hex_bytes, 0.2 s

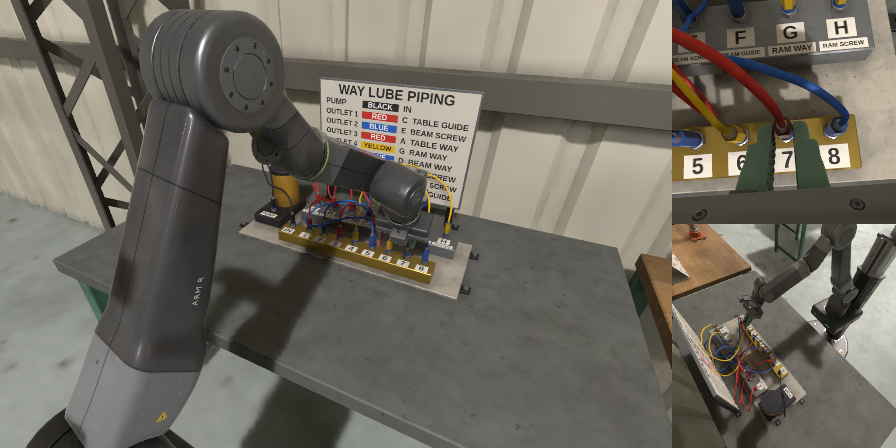R 164 466 666, 23 84 49, 90 1 -44, 13. Base. Camera 1356, 0 53 85, 100 0 0

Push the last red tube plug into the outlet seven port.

7E380082B800800800FF0800800800
